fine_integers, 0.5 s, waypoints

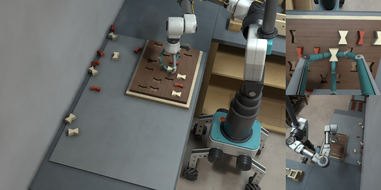R 442 57 862, 0 0 -100, 49 87 0, 25, tips 0 -18 199, 16 9 200, -16 10 199. Base. Camera 257 1370 2259, 15 -61 -78, -96 -27 2
44231,5734,86196,-7936,-30370,30,2452,0,-1844,19949,1625,942,19966,-1605,970,19919,0,0,0

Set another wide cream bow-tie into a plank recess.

43596,5329,88139,-3324,-31311,24,2584,0,-1878,19947,1641,939,19960,-1706,971,19919,2,-1,1
